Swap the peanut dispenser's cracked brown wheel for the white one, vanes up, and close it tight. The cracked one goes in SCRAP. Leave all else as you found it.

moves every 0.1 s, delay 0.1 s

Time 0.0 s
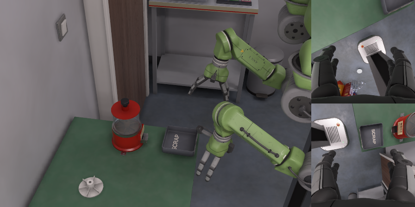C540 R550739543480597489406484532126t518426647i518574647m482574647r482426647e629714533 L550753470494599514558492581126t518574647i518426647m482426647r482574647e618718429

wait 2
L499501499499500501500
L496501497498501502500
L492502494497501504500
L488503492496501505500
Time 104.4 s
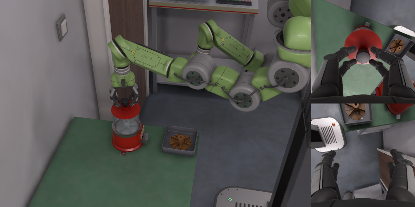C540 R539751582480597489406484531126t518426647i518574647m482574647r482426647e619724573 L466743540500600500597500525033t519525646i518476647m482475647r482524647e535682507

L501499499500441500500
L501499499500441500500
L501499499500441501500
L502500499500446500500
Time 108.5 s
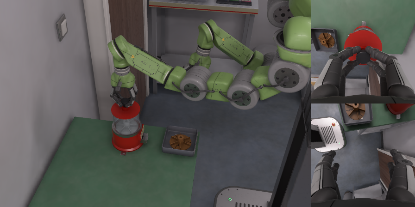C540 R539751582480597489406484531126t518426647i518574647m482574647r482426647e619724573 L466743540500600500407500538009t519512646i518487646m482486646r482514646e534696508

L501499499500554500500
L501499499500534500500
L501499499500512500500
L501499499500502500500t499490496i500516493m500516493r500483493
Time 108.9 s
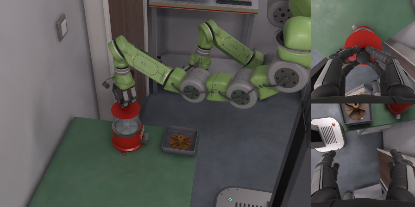C540 R539751582480597489406484531126t518426647i518574647m482574647r482426647e619724573 L466743540500600500438500579009t519513646i518487646m482487646r482514646e534697508

Lt499492497i500513495m500513495r500486494
Lt499494498i500510496m500510496r500489496
L501499499500499500500t500498499i500504499m500504499r500496499
L501499499500498500500t500500499i500499500m500500499r500500499
L501499500500497500500t500501500m500499500r500501500
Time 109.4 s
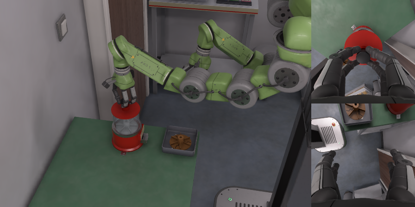C540 R539751582480597489406484531126t518426647i518574647m482574647r482426647e619724573 L466743540500600500438500579011t519514646i518486647m482485647r482515647e534697508

L501499500500495500500t500501500i500499500m500499500r500501500
L501499499500486500500t500502500i500498500m500499500r500502500
L501499499500475500500t500506500i500494500m500495500r500506500
L502499500500460501500t499509500i500489500m500491500r500510500
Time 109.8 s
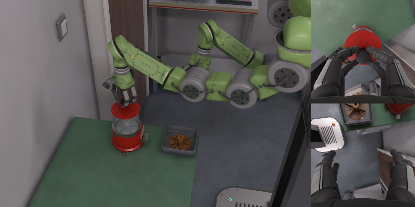C540 R538751582480597489406484531126t518426647i518574647m482574647r482426647e619724573 L466743540501600500426501568016t519516646i518484647m482482647r482518647e534696508

L502499500500448501500m500491499r500508500
L501500499500442500500i500496500m500496500r500503500
L501499499500441500500
L501499499500441500500m500501500
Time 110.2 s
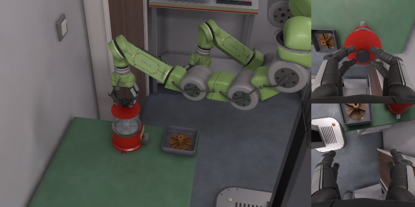C540 R539751582480597489406484531126t518426647i518574647m482574647r482426647e619724573 L466743540500600500400500496033t518524646i518475647m482474647r482525647e534694508

L501499499500441500500
L501499499501441500500e500494499
L501499499500442500500
L502499500500442500500
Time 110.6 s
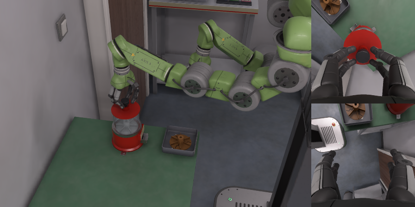C540 R539751582480597489406484531126t518426647i518574647m482574647r482426647e619724573 L465743540500600500432500426033t518524646i518475647m482475647r482525647e535691507

L502499500500441500500
L501500499500441500500
L501499499500441500500e500493500
L501499499500441500500
